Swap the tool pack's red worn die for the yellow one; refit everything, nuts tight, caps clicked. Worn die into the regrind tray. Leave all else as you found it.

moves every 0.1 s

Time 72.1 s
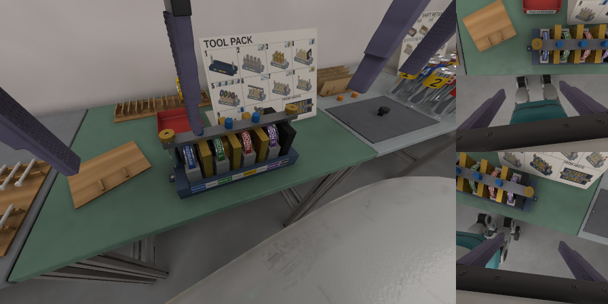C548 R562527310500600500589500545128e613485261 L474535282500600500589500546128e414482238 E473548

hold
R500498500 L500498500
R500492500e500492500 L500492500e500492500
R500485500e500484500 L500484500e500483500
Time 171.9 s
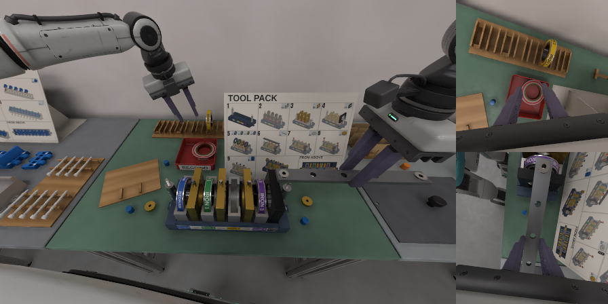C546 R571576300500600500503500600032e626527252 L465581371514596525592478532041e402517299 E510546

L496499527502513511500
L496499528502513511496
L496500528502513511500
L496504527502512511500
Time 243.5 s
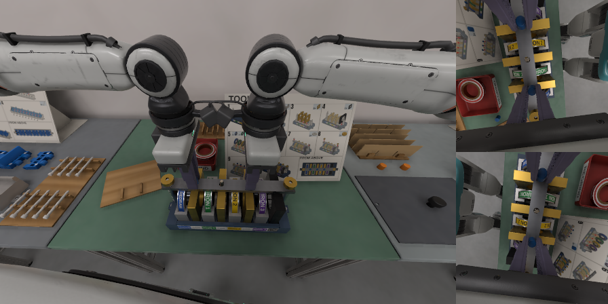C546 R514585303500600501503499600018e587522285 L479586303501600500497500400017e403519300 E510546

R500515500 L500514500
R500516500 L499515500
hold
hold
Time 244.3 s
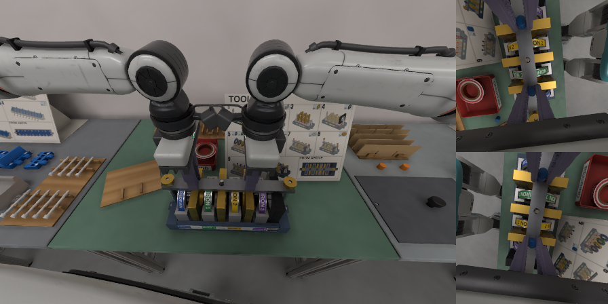C546 R514586303500600501503499600018e588523285 L479587303501600501498501400017e403520301 E510546

R501500500 L499500499
R501497500 L499497499e502494499
L500496499
hold
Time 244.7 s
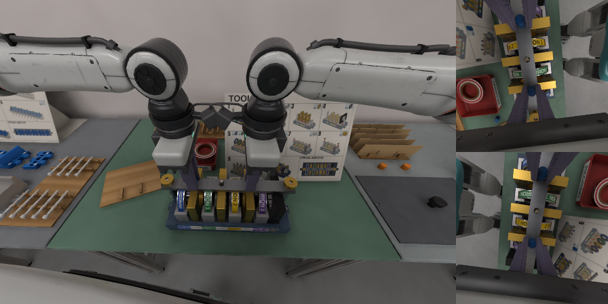C546 R514586302500600500503500600018e588522284 L479586303501600500497500400017e403519300 E510546

R500497500 L500497500
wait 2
R500499500 L500499500
R500501500500500500518 L500501500500500500519
hold
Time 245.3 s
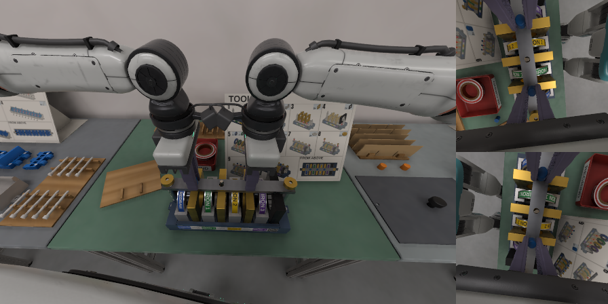C546 R514586302500600500503500600018e587523284 L479587303501600500497500400017e403519300 E510546

hold
hold
R500501499
hold
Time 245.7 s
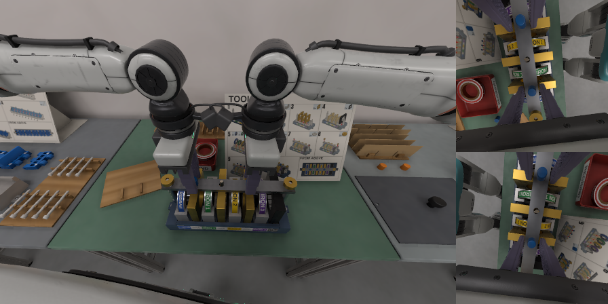C546 R514586302500600500503500600036e587523284 L479587303501600500497500400036e403519300 E510546

R500499500 L500499500
R500492500 L500493500
R501482500 L500485500
R505472499 L496479503
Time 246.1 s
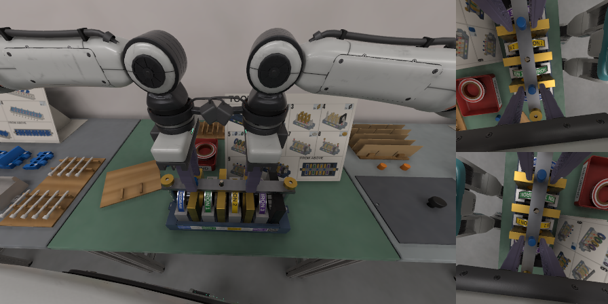C546 R514582302500600500503500600036e587521284 L479583303501600500497500400036e403518299 E510546

R512466498e508482491 L491477509500499501500
R528472495e523486485 L481485522500497501500
R544483492e537496479 L471495533500495500500
R552490492e542503475 L466500538500494500500
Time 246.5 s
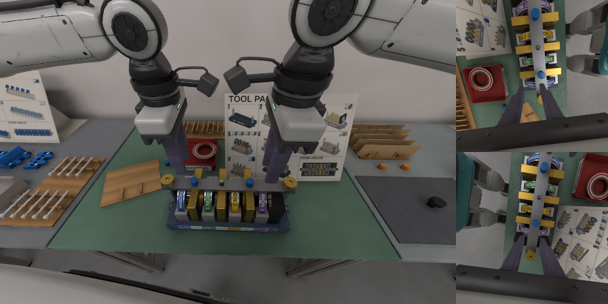C546 R524571301500600500503500600036e597516278 L473577310500600500500500400036e398517296 E510546

R553493491e541505472 L464501539500494501500
R553493491e539506469 L465500540501494501500
R553493491e536507467 L465500539501494500500
R553493491e532508466 L465501539501495500500
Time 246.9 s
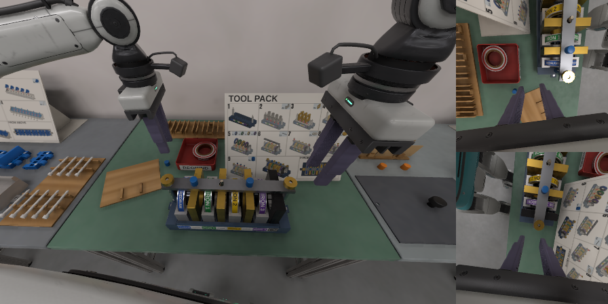C546 R550567296499600501503499600036e615518263 L455576329501600499511499401036e391521292 E510546

R550494491e528503464 L465503539501495501500
R539496493e519497470 L468512536500493501500
R525497496e511497480 L473524531501493501500
R512498498 L483538520501493501500
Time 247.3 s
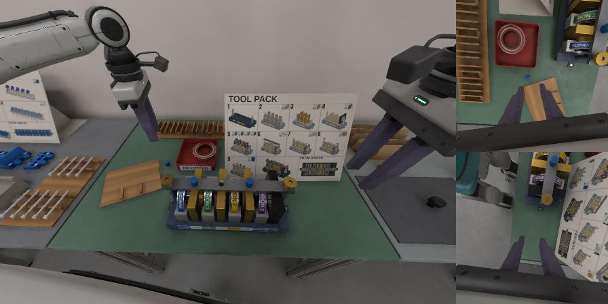C546 R567565293499600500503500600036e625519250 L441582345500600499520499402036e389524292 E510546

L493548509501494500500
L499552502501494500500e497515500
L500549500501494500500
L500537500501496500500
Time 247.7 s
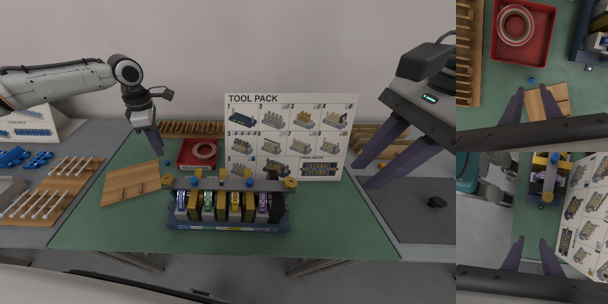C546 R568564293500600500503500600036e625519249 L439603347500600499529499404036e389531292 E510546

L500525500501498500500
L501512500
L500503499500499500500
L500500500
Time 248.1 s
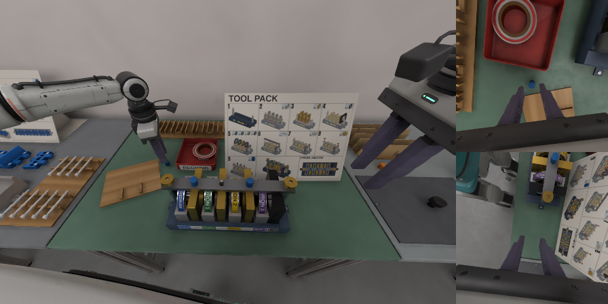C546 R568564293500600500503500600036e625519250 L439610347500600500531500405036e389534292 E510546

hold
hold
L501505500
L501511500
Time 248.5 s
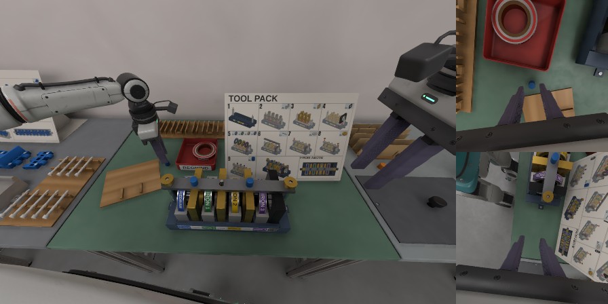C546 R568564293500600500503500600036e625519250 L440612347500600500532500405036e389534292 E510546

L501516500
L501519500
L500517501
L500513500
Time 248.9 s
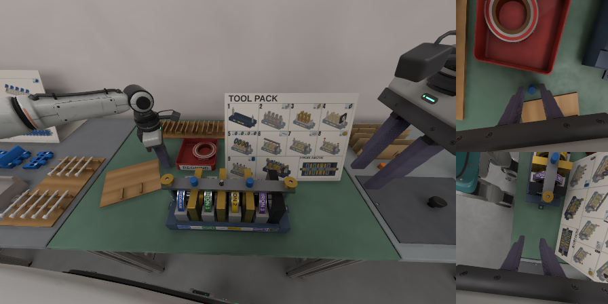C546 R568564293500600500503500600036e625519250 L440618347500600500532500405036e389537293 E510546

hold
L500502500
hold
L500500500500500500464
hold
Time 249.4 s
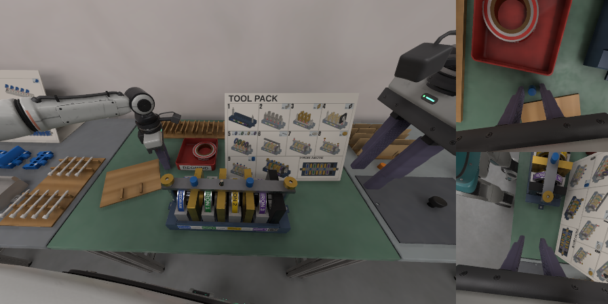C546 R568564293500600500503500600036e625519250 L440620347500600500532500405036e390538293 E510546

hold
hold
hold
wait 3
L500490500
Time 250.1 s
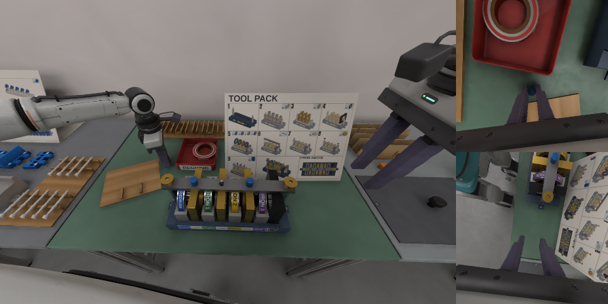C546 R568564293500600500503500600036e625519250 L440620347500600500532500405017e390538293 E510546

L500478500
L500464500e498484497
L500452500
L500446500
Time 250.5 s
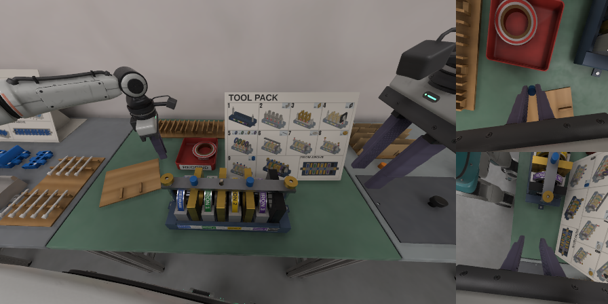C546 R568564293500600500503500600036e625519250 L440604347500600501532500405017e389531292 E510546

L500446500
L501446499
L505448496e506478501
L518459486
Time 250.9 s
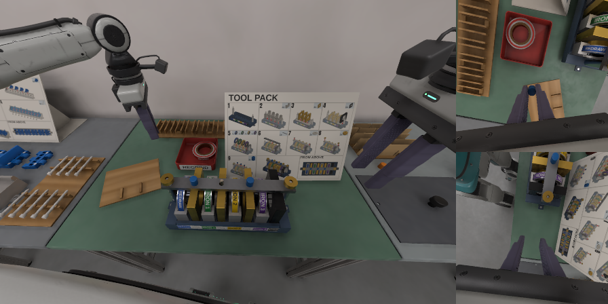C546 R568564293500600500503500600036e625519250 L441581346500600500532500405017e390523292 E510546

L530472476
L538486470
L542496468
L543500466e515492509
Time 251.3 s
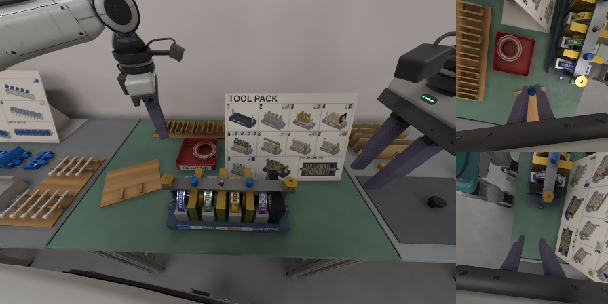C546 R568565293500600500503500600036e625519250 L456573334499600501532501405017e394519294 E510546

L543500466e517490509
L543500466e520490510
L544501466e525491512
L544500466e529489512
